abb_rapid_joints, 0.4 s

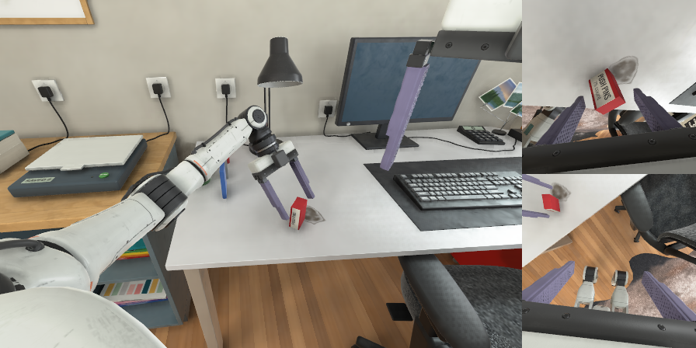R joints 137 0 -110 63 -41 97 -123, 440 15 347, 0 0 -100, 0 -100 0, 128. L joints 58 35 -27 56 79 -101 83, 582 276 66, 4 -58 -81, 96 -20 19, 92. Torso joints 236. Camera 140 55 494, 65 51 -56, 62 -78 0
T_ROB_R: MoveAbsJ [136.8,0.5,-110.2,62.7,-40.5,97.4,-123.2], vmax, fine, tool0;
T_ROB_R: g_MoveTo 128.0;
T_ROB_L: MoveAbsJ [58.1,34.7,-26.9,56.3,79.1,-101.1,83.1], vmax, fine, tool0;
T_ROB_L: g_MoveTo 91.8;
Set_torso [236.1];

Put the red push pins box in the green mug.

T_ROB_L: MoveAbsJ [61.6,34.1,-32.3,60.2,73.7,-103.0,73.8], vmax, fine, tool0;
